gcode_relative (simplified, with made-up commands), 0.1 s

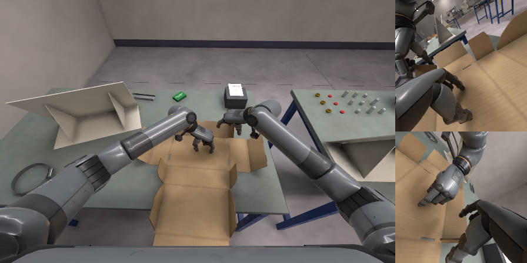R 591 -147 84, 20 0 -98, 46 88 10, 59, tips 16 -7 124, 28 95 125, 6 43 75, -13 41 66. L 515 -31 20, -12 0 -99, 2 100 -1, 32, tips 16 -13 125, 26 -79 127, 6 -44 71, -13 -40 63. Base. Head 0 52. Camera 118 0 660, 62 0 -79, 0 -100 0

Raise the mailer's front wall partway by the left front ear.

T1 G91 G1 X0.0 Y0.0 Z0.0 A0.0 B0.0 C0.0 S69.1
T1 M100 (thumb) 0.9 -1.7 -0.5
T2 G91 G1 X0.0 Y0.0 Z0.0 A0.0 B0.0 C0.0 S0.0
T2 M100 (thumb) -0.7 7.4 2.1
T2 M100 (index) 1.2 -5.0 0.8
T2 M100 (middle) 0.0 0.0 -1.5
T2 M100 (ring) 0.0 0.0 -1.5
M100 (base) 0.0 0.0 -0.1
